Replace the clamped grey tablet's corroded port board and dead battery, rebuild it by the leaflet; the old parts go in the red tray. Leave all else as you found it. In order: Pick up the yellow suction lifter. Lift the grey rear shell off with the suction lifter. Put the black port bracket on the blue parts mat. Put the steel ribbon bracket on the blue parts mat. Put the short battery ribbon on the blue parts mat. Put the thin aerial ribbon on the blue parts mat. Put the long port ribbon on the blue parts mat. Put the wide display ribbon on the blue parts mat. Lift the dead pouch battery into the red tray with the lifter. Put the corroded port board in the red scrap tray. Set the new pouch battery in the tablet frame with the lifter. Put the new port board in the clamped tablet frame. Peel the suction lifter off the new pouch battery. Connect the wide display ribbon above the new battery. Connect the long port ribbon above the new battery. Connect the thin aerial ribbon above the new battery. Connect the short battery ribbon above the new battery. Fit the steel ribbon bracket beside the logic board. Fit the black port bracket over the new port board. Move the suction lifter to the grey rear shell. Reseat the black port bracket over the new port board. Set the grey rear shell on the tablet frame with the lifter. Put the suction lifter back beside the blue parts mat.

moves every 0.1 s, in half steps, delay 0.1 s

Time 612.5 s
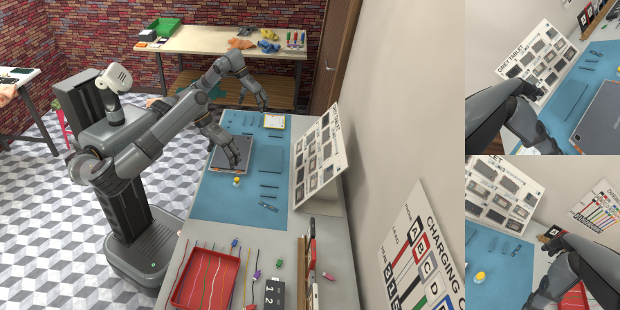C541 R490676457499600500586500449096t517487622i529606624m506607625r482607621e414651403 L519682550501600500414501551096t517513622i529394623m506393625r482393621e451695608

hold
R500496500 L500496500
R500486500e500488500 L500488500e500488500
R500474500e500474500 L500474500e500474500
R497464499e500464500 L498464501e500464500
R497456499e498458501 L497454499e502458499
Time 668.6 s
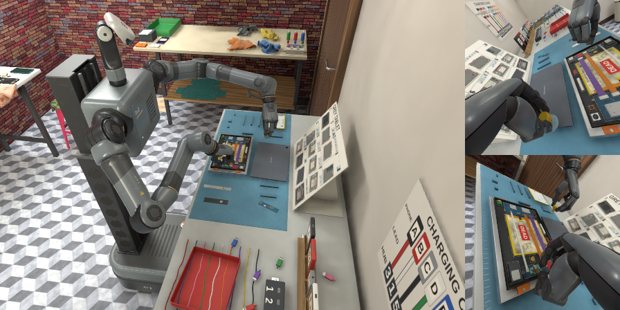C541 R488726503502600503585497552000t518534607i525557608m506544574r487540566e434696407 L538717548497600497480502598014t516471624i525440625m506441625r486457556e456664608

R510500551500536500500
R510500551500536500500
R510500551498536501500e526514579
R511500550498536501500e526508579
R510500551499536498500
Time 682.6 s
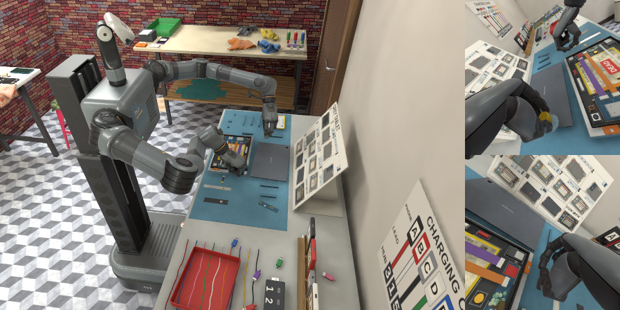C541 R502732486499600500595501470000t517541607i524552608m506544568r487541561e461656408 L538717548497600497480502598014t517471624i525440625m506441625r486457556e456664608

R500536500e502512506
R500518500
R500506500
hold
hold
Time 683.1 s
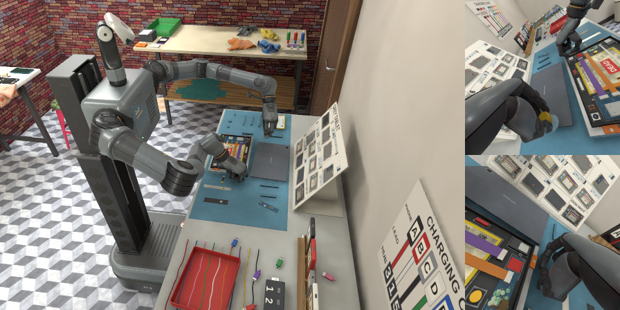C541 R503737486499600500595500470000t517541607i524552608m506544568r487541561e461658409 L538717548497600497480502598014t517471624i525440625m506441625r486457556e456664608

R500500500t501502499i500498499
hold
Rt501500500i500500499m500500502r500499502
Rt500497500i500504500m500500504r500499504
Rt500495501i500506501m500500506r500499505
Rt500495500r500500504
hold
R500494500
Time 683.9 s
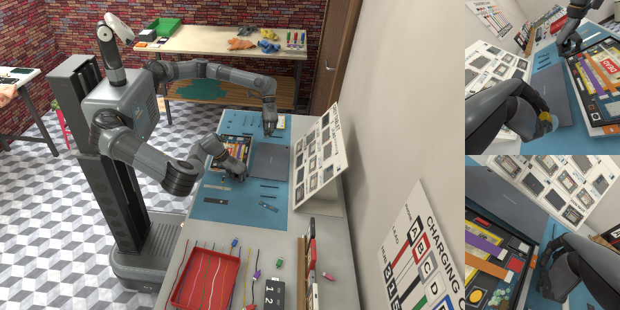C541 R503737486499600500595500470000t517536607i525557609m506544574r487540566e461658409 L538717548497600497480502598014t517471624i525440625m506441625r486457556e456664608

R498468501
R497444507
R492448539e517482525
R485466572e529496555
R481482594e532510574
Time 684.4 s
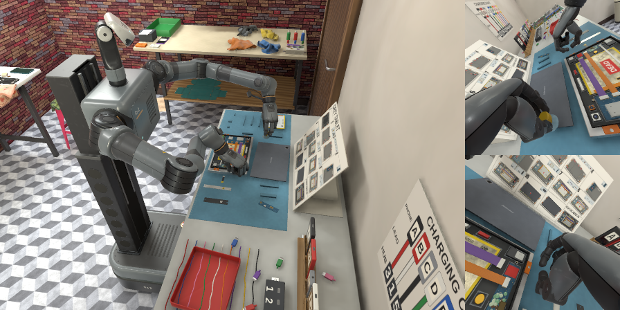C541 R501727492500600500595500470000t517535607i525558609m506544575r487541566e464655414 L538717548497600497480502598014t517471624i525440625m506441625r486457556e456664608

R478494601e530518588
R477500604e524518594
R477500604e516520597
R477500604e509516597
R479500603502500499500e502512597
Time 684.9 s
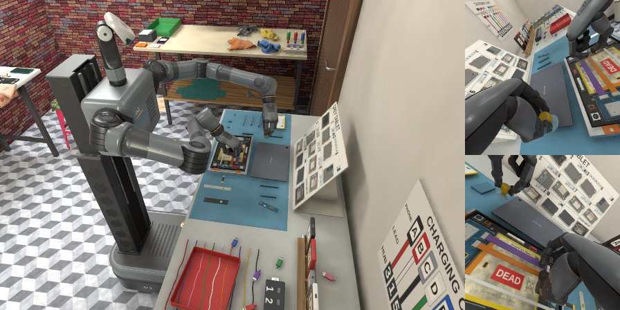C541 R495726520499600499595500469000t517535607i525558609m506544575r487541566e470660441 L538717548497600497480502598014t517471624i525440625m506441625r486457556e456664608

R478498601e495512597
R477500596e488510594
R484510573e485510572
R489516548e490498550
R494512521e497492524
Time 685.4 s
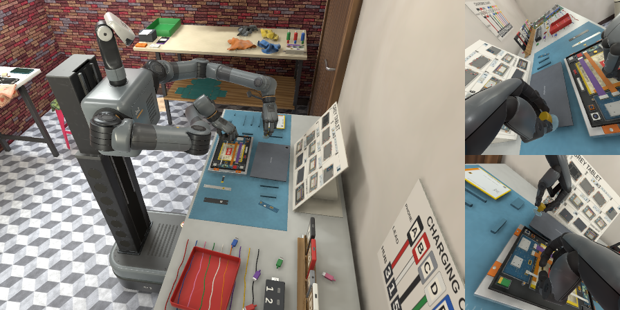C541 R490727544499600499595500469000t517535607i525558609m506544575r487541566e467662463 L538717548497600497480502598014t517471624i525440625m506441625r486457556e456664608

hold
hold
hold
R502508499500502500500e499496503
R503514501e500490507
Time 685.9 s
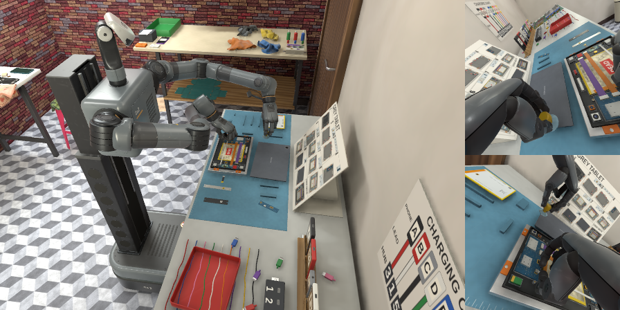C541 R490729546500600500595500469000t517535607i525558609m506544575r487541566e467661464 L538717548497600497480502598014t517471624i525440625m506441625r486457556e456664608

R503514501e501490504
R502512499e501492504
R502508499e501494504
R500504500e500498500
hold
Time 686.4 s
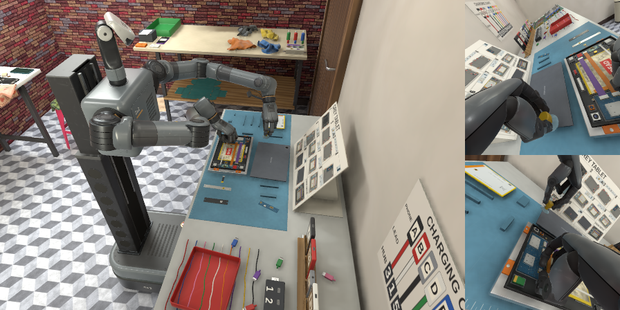C541 R490732546500600500595500469000t517535607i525558609m506544575r487541566e467659465 L538717548497600497480502598014t517471624i525440625m506441625r486457556e456664608

hold
Rt500500501
hold
Rt501503501i500497500
R497502499t500505500i499495500
hold
Rt500504500i500495500
Rt501500499i500498498
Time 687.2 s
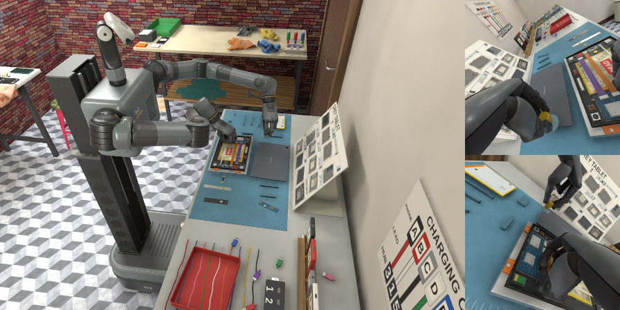C541 R490732546500600500595500469000t517539608i525554610m506544575r487541566e467659465 L538717548497600497480502598014t517471624i525440625m506441625r486457556e456664608

Rt501503497i500495496m500500498r500500498
Rt501507496i499493495m500500497r500500497
Ri499492495
Rm500500497r500500497
Rm500500497r500500497
Rm500500497
Rm500500497r500500497
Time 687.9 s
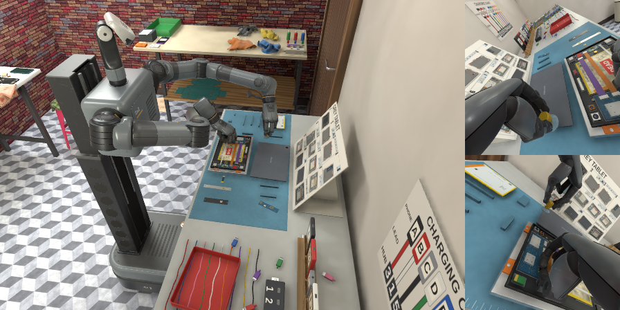C541 R490732546500600500595500469000t517539607i525555609m506544570r487541562e467659465 L538717548497600497480502598014t517471624i525440625m506441625r486457556e456664608

R500498500
R500494500m500500497r500501497
R500490500
R499484496t502507496m500500497r500501498
R503476476
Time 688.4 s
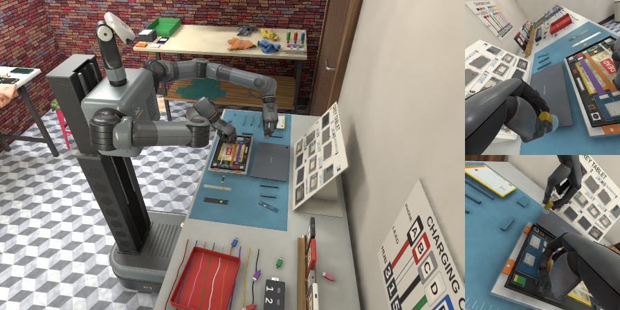C541 R490731546500600500595500469000t517539608i525555610m506544566r487542558e467658465 L538717548497600497480502598014t517471624i525440625m506441625r486457556e456664608

R510470453
R518480426m500501498r500501499e518478426
R523494404e515480406
R521498395e508482399
R520500393e499484397
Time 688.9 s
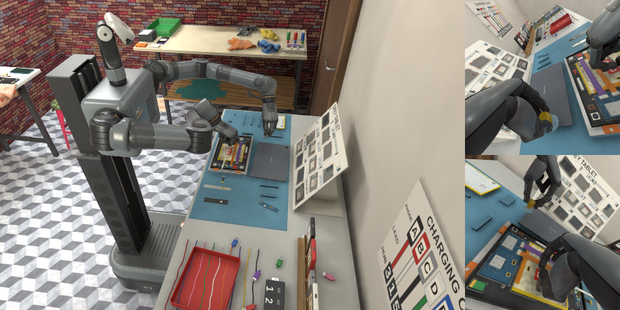C541 R494726527500600500595500469000t517538608i525555610m506545563r486543557e471653444 L538717548497600497480502598014t517471624i525440625m506441625r486457556e456664608

R521500397500500500500e491484400
R521500395e485480405
R521500395e476476403
R523504396e470480407
R518518411e470488426
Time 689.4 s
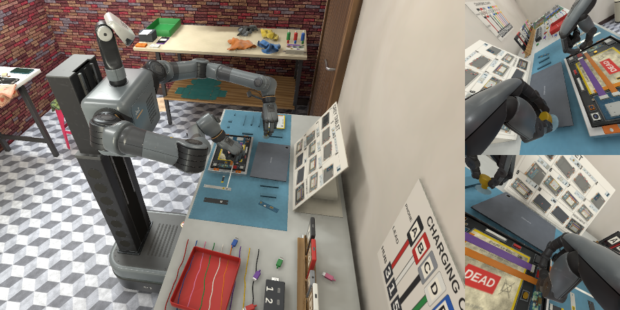C541 R500726498500600501595500469000t517538608i525555610m506545563r486543556e466648417 L538717548497600497480502598014t517471624i525440625m506441625r486457556e456664608

R514532433e476500449
R507544464e488512479
R502550489498500501500
R503534501
R501518502
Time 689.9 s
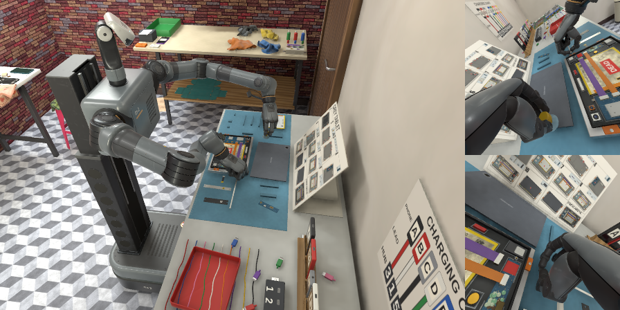C541 R503735486499600500595501469000t517538608i525555610m506545563r486543556e463650411 L538717548497600497480502598014t517471624i525440625m506441625r486457556e456664608

hold
hold
hold
Rt501505497i499494496
Rt501502499i500498499
Rt500499500i500501500
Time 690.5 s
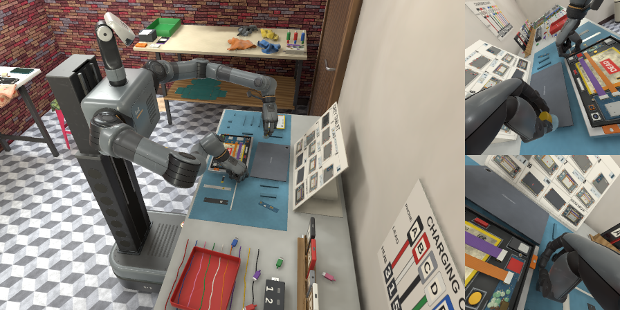C541 R503737486499600500595501469000t517538608i525554609m506545563r486543556e463652412 L538717548497600497480502598014t517471624i525440625m506441625r486457556e456664608

Rt500498500i500502500
Rt500497500i500503500
Rt500497500i500504500m500499503r500499503
Rm500498507r500499505
Ri500501500m500499508r500499505
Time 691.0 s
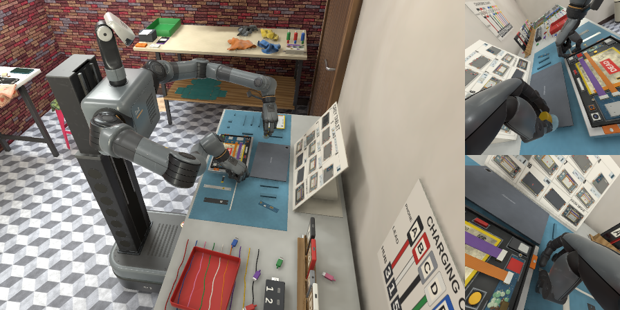C541 R503737486499600500595501469000t517535608i525558609m506544566r487542559e463652412 L538717548497600497480502598014t517471624i525440625m506441625r486457556e456664608

R500496500m500499507r500499506
R498476501m500501505r500499505
R497454502m500501504r500499504
R492448517500498500500
R481454537r500500501e510478515
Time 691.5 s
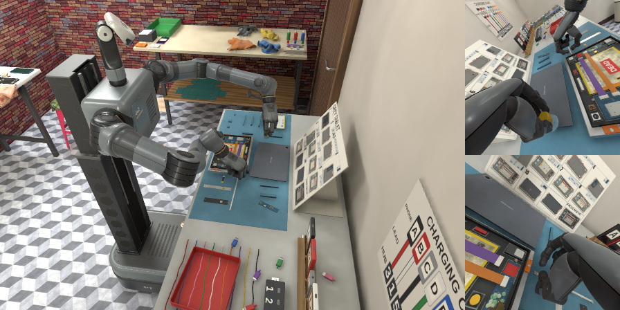C541 R502729487499600500595501469000t517535608i525558609m506544574r487540566e463648411 L538717548497600497480502598014t517471624i525440625m506441625r486457556e456664608

R472472555500496500500r500500501e518490534
R470492563500496500500e521508551
R475510550e517514544
R484518530500498500500e510516529
R492514513
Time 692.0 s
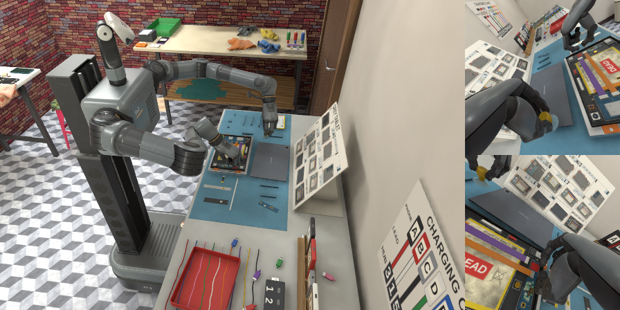C541 R495728501499600500596501472000t517535608i525558609m506544575r487540567e467650421 L538717548497600497480502598014t517471624i525440625m506441625r486457556e456664608

hold
hold
hold
R501506502t500497500i500502499
R503512501
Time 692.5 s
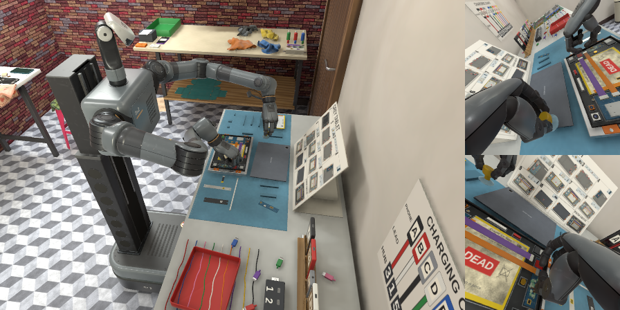C541 R495729501499600500596501472000t517534608i525559609m506544575r487540567e468650421 L538717548497600497480502598014t517471624i525440625m506441625r486457556e456664608

R500514500
R500514500i500501500
R500510500 Lt505466486
hold
hold
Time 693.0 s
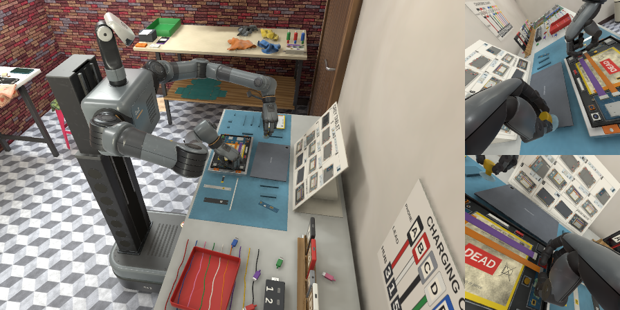C541 R495732501499600500596501472004t517532608i525560609m506544575r487540567e468652422 L538717548497600497480502598014t517471624i525440625m506441625r486457556e456664608

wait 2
R499502498t501503500i500498500
Rt500506500i499495500
hold
Rt500504500i500495500
Rt500500499i500499499
Rt501503498i500497498m500500498r500500498
Rt501505496i500495496m500500497r500500497
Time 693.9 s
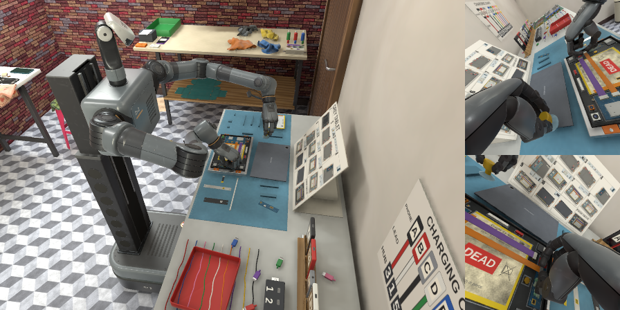C541 R495732501499600500596501472000t517534608i525557609m506544574r487540566e467652422 L538717548497600497480502598014t517471624i525440625m506441625r486457556e456664608

Rt501506497
Rt501507497i499494497m500500497r500500497
R499496498m500500497r500500497
R499494498m500500497
R500490500m500500497r500500497
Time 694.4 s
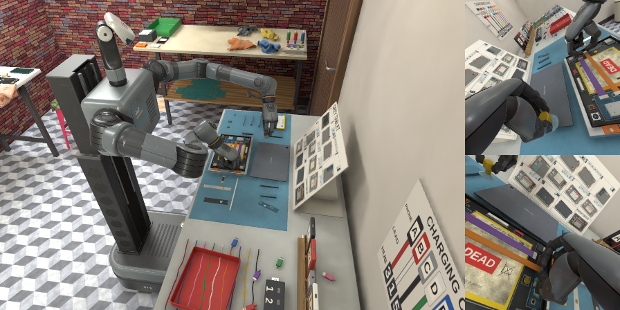C541 R495732501499600500596501472000t517535608i525557609m506544570r487540562e467652422 L538717548497600497480502598014t517471624i525440625m506441625r486457556e456664608

R501486497
R506476479m500500497r500500497
R512470456
R521478426e473466434
R527492403m500500497r500501498e462468424 Le501492502
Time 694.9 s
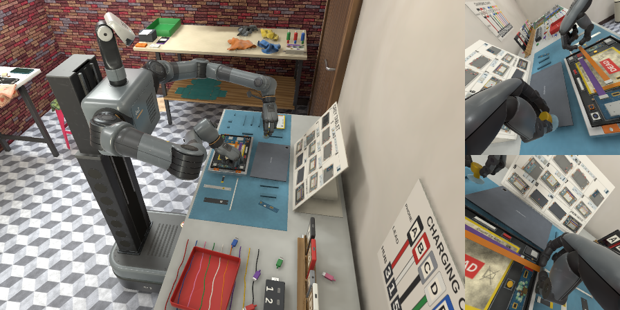C541 R498726491500600500596500472000t517535608i525557609m506544566r487540558e464647412 L538717548497600497480502598014t517471624i525440625m506441625r486457556e456665608

R529498395e453474418
R527500396e448474424
R528502397m500501499r500502499e445478431
R530500396499502498500e443480439
R530500394e442478445
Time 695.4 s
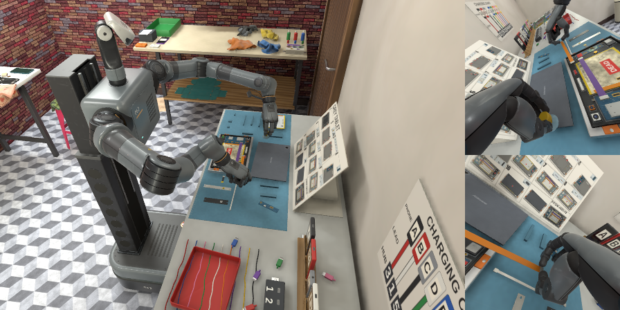C541 R506726462500600500596500472000t517535608i525557609m506545563r486543556e449640392 L538717548497600497480502598014t517471624i525440625m506441625r486457556e456663608

R528502397500500500500
R524516412
R520532432
R512544463
R504548488
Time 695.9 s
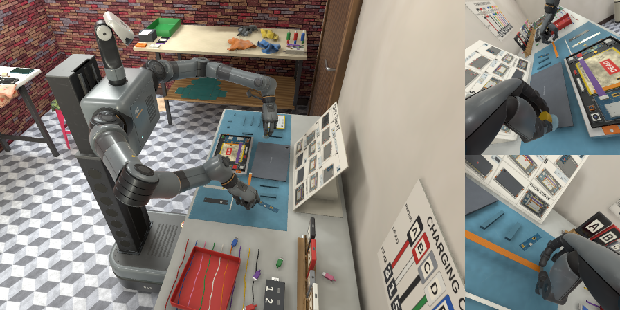C541 R512732442500600500596500472000t517535608i525557609m506545563r486543556e440640385 L538717548497600497480502598014t517471624i525440625m506441625r486457556e456663608

R498536501
R498518501
hold
hold
R500500500
hold
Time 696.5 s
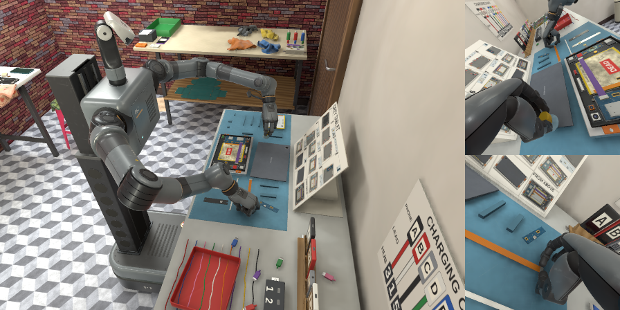C541 R512737442500600500596500472000t517535608i525557609m506545563r486543556e441644385 L538717548497600497480502598014t517471624i525440625m506441625r486457556e456663608

Rt502505498i500495497
Rt501502499i500498499
Rt500499500i500501500
Rt500498500i500502500
Rt500497500i500503500
Ri500503500m500499503r500499503
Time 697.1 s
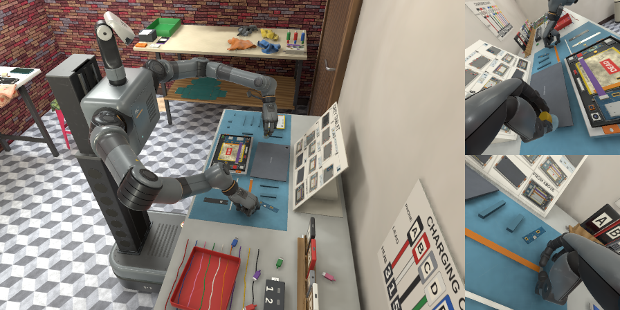C541 R512737442500600500596500472003t517533608i525559609m506545563r486543556e441644385 L538717548497600497480502598014t517471624i525440625m506441625r486457556e456663608

Rm500500506r500498506
Rm500500507r500498507
R500496500m500500506r500498507e503490501
R500472500m500500505r500499505
R501448504m500499504
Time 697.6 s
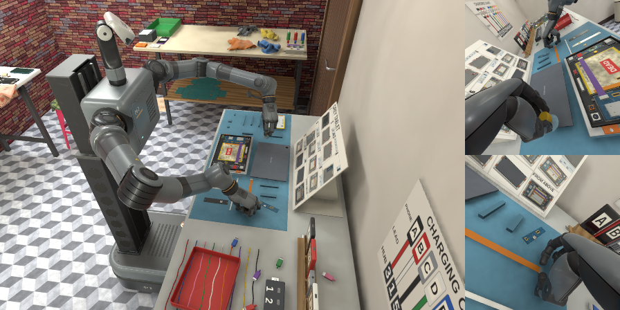C541 R512735442500600500596500472005t517532608i525561609m506545571r487540565e440641385 L538717548497600497480502598014t517471624i525440625m506441625r486457556e456663608

R494448530m500499503
R490458557499498498500r500500501
R488478580m500500501e540496528
R487492593499498498500e553510544
R483500598e555518547
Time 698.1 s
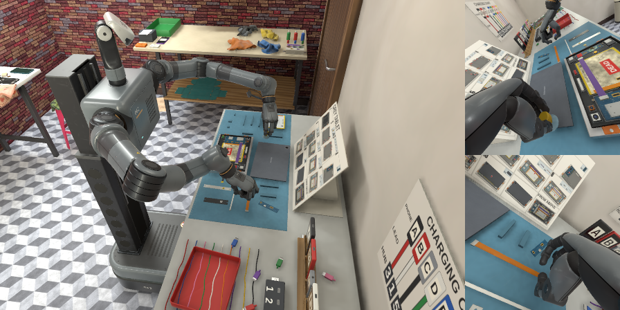C541 R510726458501600500596499473005t517532608i525561609m506544575r487540567e447639391 L538717548497600497480502598014t517471624i525440625m506441625r486457556e456663608

R484500595501498497500e552522550
R484498595501496497500e552516557
R482500596e553518566
R485500596499498498500e549524571
R485500596499498498500e541522573
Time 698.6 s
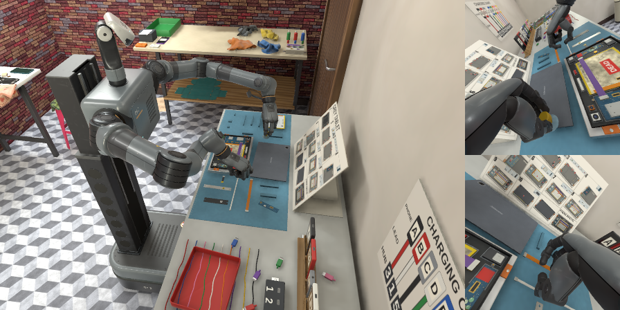C541 R505726484503600499597497475005t517532608i525561609m506544575r487540567e462645408 L538717548497600497480502598014t517471624i525440625m506441625r486457556e456664608

R484500592501498497500e536518572
R485502586501498497500e530514571
R487512564499498498500
R493516540
R496512519
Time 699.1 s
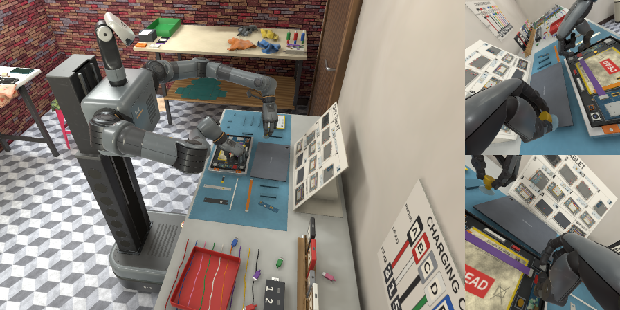C541 R502728504505600498597495477005t517532608i525561609m506544575r487540567e469650425 L538717548497600497480502598014t517471624i525440625m506441625r486457556e456663608

hold
hold
hold
R502508499502498499500t500499500i500501500
R502514499
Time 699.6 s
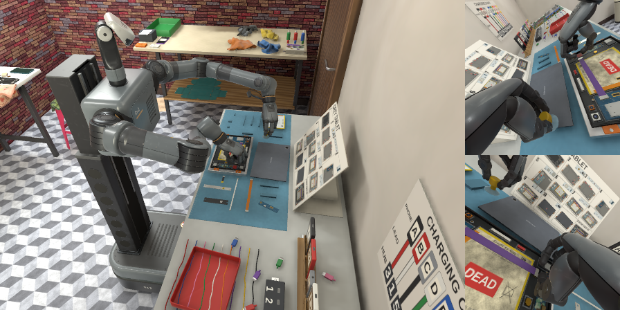C541 R501729505505600499597495477005t517531608i525561609m506544575r487540567e469651425 L538717548497600497480502598014t517471624i525440625m506441625r486457556e456663608

R499514498
R499512498
R500510500
hold
hold
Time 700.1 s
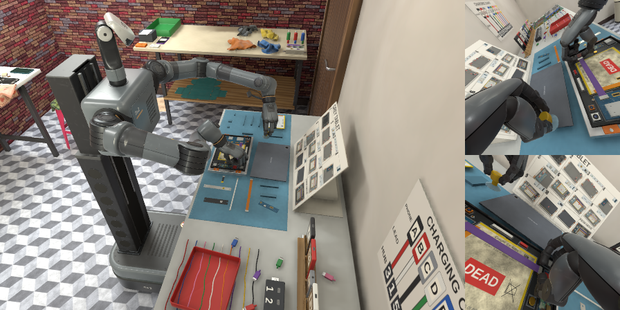C541 R502732505505600499597495478006t517531608i525562609m506544575r487540567e468653425 L538717548497600497480502598014t517471624i525440625m506441625r486457556e456663608

hold
Rt500506500i499495500
R497500499
Ri499495500
Rt501499499i500499499
Rt501502498i500496498m500500499r500500499
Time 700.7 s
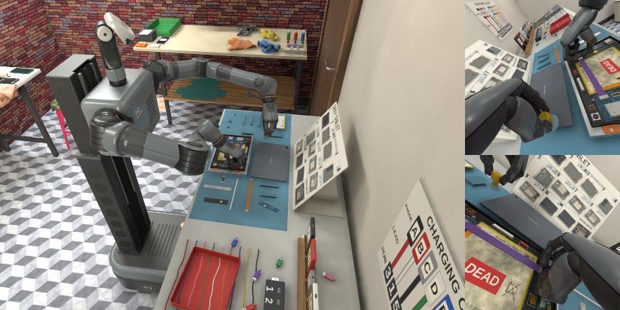C541 R501732505505600500597495478002t517534609i525559610m506544575r487540567e468653425 L538717548497600497480502598014t517471624i525440625m506441625r486457556e456663608

R500502500t501504497i500494496m500500497r500500497
Rt501506497
Rm500500497r500500497
Ri500493496m500500497r500500497
Rm500500497r500500497
Rm500500497r500500497
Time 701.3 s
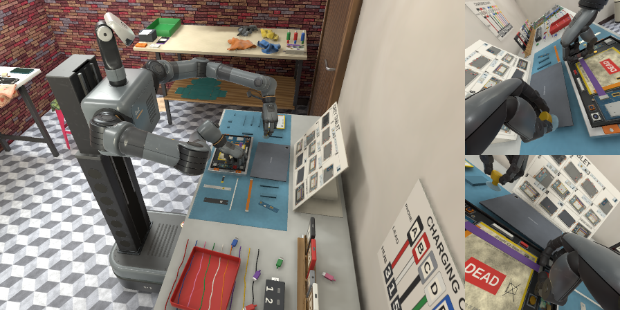C541 R501732505505600499597495477002t517533608i525559609m506544570r487540562e468653425 L538717548497600497480502598014t517471624i525440625m506441625r486457556e456663608

hold
Rm500500497r500501497
hold
hold
R500498500m500500497r500501498
R500494500
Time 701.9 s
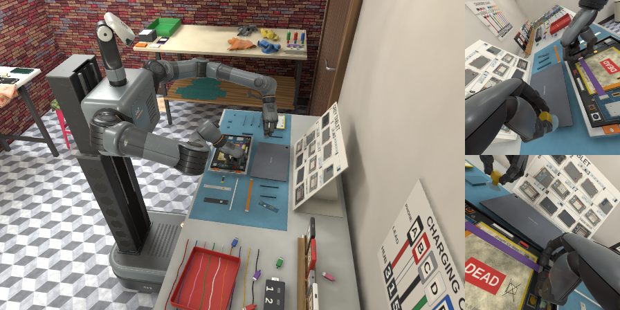C541 R501732505505600499597495477002t517533608i525559609m506544566r487541558e468653425 L538717548497600497480502598014t517471624i525440625m506441625r486457556e456663608

R500488500
R499484496
R500478478
R502472456e488472457
R500480428e478470438
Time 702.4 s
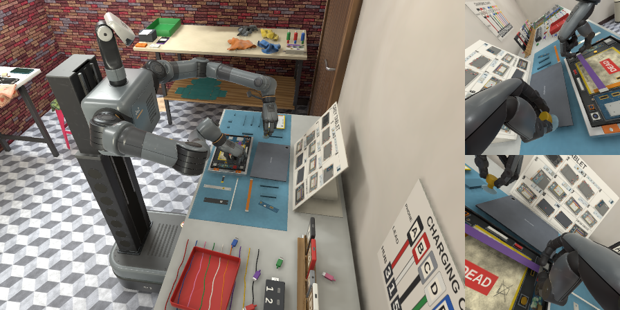C541 R501728502505600499597495478002t517533608i525558609m506544564r487542557e468651423 L538717548497600497480502598014t517471624i525440625m506441625r486457556e456663608

R502492405e467472421
R503500395e454478413 L501500497
R503500395e448478414
R501500396e440478420 L500498500
R500502399e437476427
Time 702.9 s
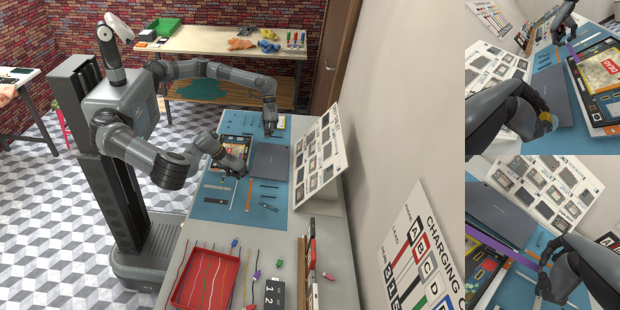C541 R502726473505600500597495478002t517533608i525558609m506544564r487542557e454642397 L538717548497600497480502598014t517471624i525440625m506441625r486457556e457663608

R502500398
R502500398
R501500396
R503502402e432474459
R501518415e448484472
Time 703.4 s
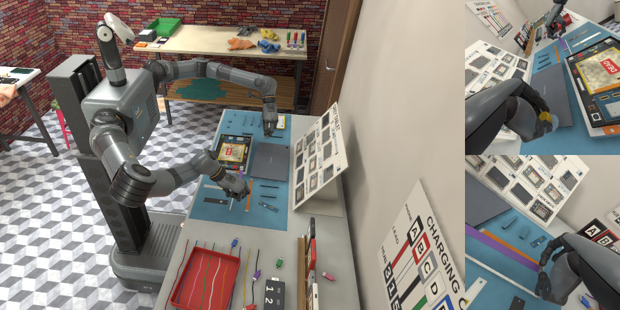C541 R503726444505600500597495478002t517533608i525558609m506544564r487542557e434636381 L538717548497600497480502598014t517471624i525440625m506441625r486457556e457663608

R502534438e466508482
R501546468e490522492
R501546490e508524502
R500534500e513518506
R500518500
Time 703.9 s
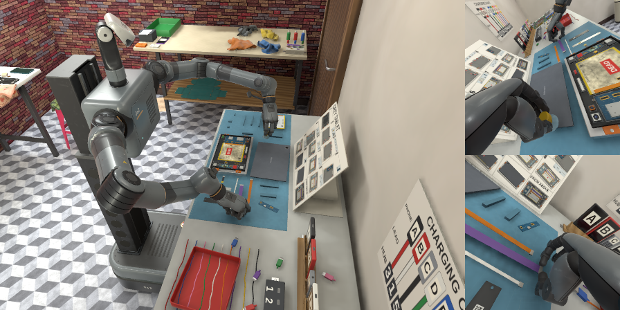C541 R503737436505600500597495478002t517533608i525558609m506544564r487542557e432640380 L538717548497600497480502598014t517471624i525440625m506441625r486457556e457663608

R500506500 L498500501
hold
hold
Rt501505498i500495498m500501500r500501500
Rt500502499i500498499m500501500
Rt500499500i500501500m500499500r500499500
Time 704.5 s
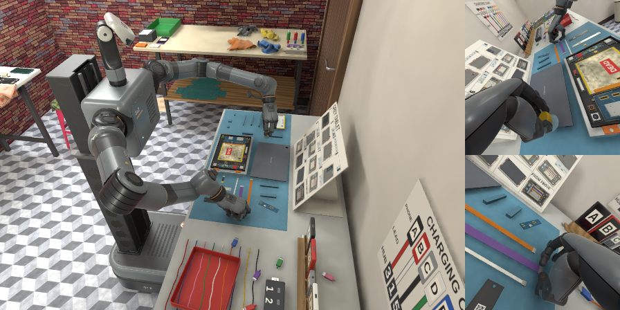C541 R503738436505600500597495477002t517533608i525558609m506545563r486542556e432641380 L538717548497600497480502598014t517471624i525440625m506441625r486457556e456663608

Rt500498500i500502500m500499500r500499500
Rt500497500i500503500
Ri500503500m500500503r500499503
Rm500500506r500499505
Rt501500500m500500506r500498506
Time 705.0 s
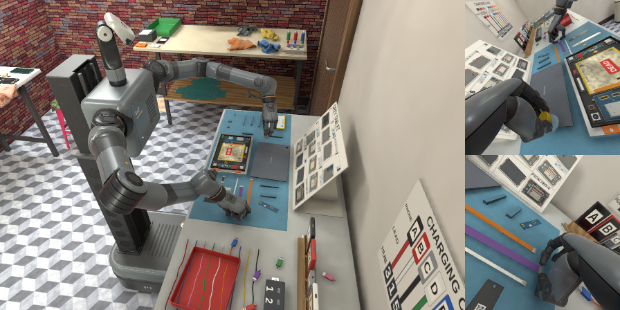C541 R503737436505600500597495477006t516530608i525561609m506544565r487541558e432641380 L538717548497600497480502598014t517471624i525440625m506441625r486457556e456663608

R500494500i500501500m500500506r500499506 L494500499
R500468500m500500506r500500505 L468500492500496500500
R499440498 L437502484500490500500
R500430493501498502500 L412502479499486498500
R503434483505494504500r500500501 L400502475499486498500t506462483i498526488m500516492
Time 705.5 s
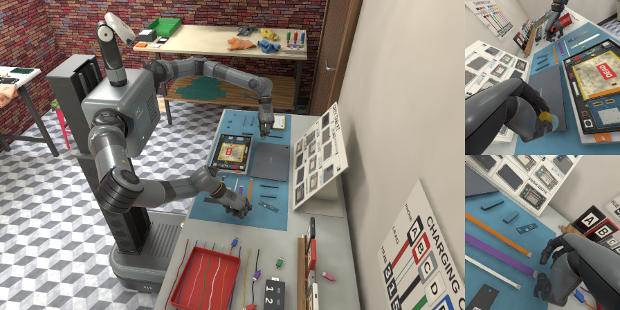C541 R503729436505600500597495478006t517530608i525562609m506544574r487540566e427635378 L529717546498600497475502597014t517471624i525440625m506441625r486457556e447660615

R507456478510484508500 L395504471497484499500t506458480i497528486m500518490
R508482476515476512500 L396506470498484501500t507455476i497530484m500520488
R508492473519474514500 L395504471498484501500
R510496472519474514500e487472502 L401502474498486501500
R510498472519474514500 L418502478498490501500
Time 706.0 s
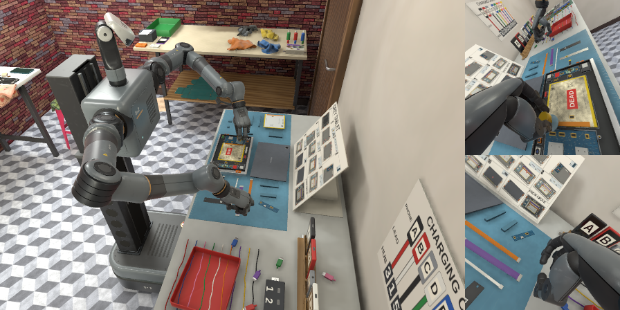C541 R505721431496599511600505494006t517530608i525563609m506544574r487540566e419629376 L503718539499600496462503592013t516471623i525441625m506441624r486457556e433649623

R512498471518474512500 L438504483498492501500
R512502471518476512500 L466504489
R510502472515478512500e518488509 L489500495500498500500
R509500477514480510500 L500500500t507459480i498527486m500518490
R505500482511482509500 Lt506465485i498524489m500515493
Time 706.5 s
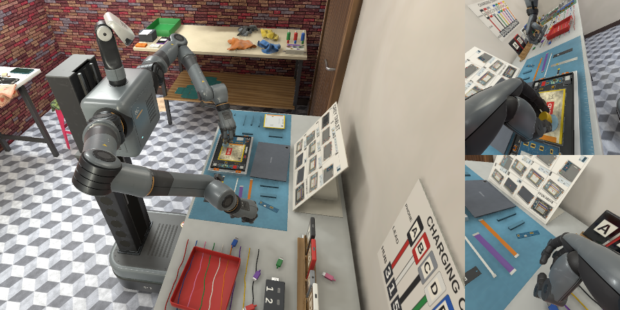C541 R507720422479595525597516520006t517530608i525563609m506544574r487540566e423623379 L489719535500600495456504590013t516471623i525441625m506441624r486457556e427641625

R502500489510484508500 Lt506467486i498523489m500514493
R499500496 Lt506466486
hold
hold
hold
